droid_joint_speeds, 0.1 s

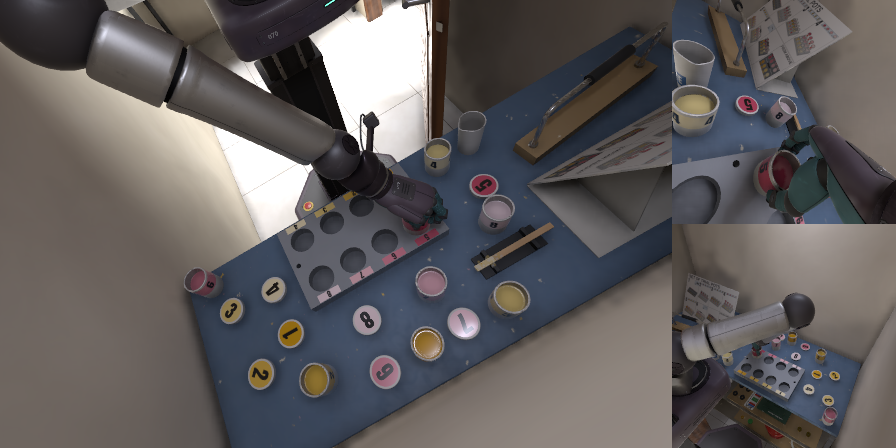R joints 43 77 37 110 -3 -9 -81, 472 49 79, 0 0 -100, 66 75 0, 48, tips 15 14 124, 24 76 125, 6 76 125, -10 42 56, -22 41 51. Torso joints 876. Base. Camera 733 -88 697, -47 -2 -88, 43 87 -25

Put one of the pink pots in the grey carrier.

[-0.01, 0.06, -0.01, -0.04, -0.03, -0.01, -0.01, 0.66, 0.000, 0.000, 0.000, 0.000, 0.000, 0.000, 0.000, 0.000, 0.000, 0.000, 0.000, 0.000, 0.000, 0.000, 0.000, 0.000, 0.000, 0.000, 0.00]
